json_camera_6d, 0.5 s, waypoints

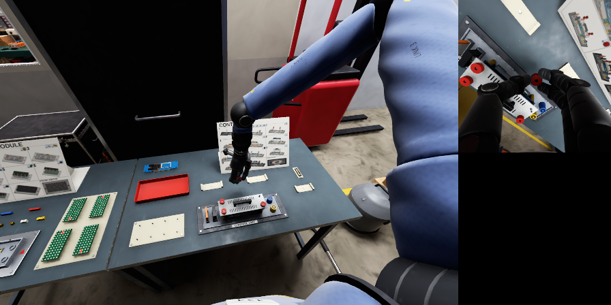R 48 125 817, 0 72 70, 57 -57 59, 11, tips 0 -17 176, 15 16 178, -15 17 178. Base. Head -12 43. Camera 780, 0 -73 -68
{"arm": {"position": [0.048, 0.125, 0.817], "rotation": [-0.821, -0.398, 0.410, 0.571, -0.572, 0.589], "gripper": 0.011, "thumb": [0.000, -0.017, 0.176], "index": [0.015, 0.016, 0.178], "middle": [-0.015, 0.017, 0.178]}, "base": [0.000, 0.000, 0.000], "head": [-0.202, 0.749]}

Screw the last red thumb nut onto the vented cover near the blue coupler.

{"arm": {"position": [0.112, 0.160, 0.785], "rotation": [-0.960, -0.191, 0.203, 0.279, -0.661, 0.696], "gripper": 0.000, "thumb": [0.000, -0.012, 0.174], "index": [0.015, 0.012, 0.176], "middle": [-0.015, 0.011, 0.176]}, "base": [0.000, 0.000, 0.000], "head": [-0.204, 0.750]}
